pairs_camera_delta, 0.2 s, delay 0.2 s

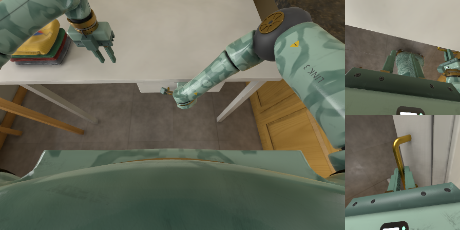R 44 -114 679, -1 -22 98, -2 -98 -22, 12. L -243 -209 480, 0 36 93, 100 -2 0, 32. Base. Head 0 69. Camera 1292, 0 -36 -93

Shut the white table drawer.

R: position x=+2 y=-7 z=+3 rotation rx=+0.5 ry=+0.2 rz=+0.5 grip=-12 | L: position x=+0 y=+0 z=+1 | base forward=+0 left=+0 turn_left=+0.0
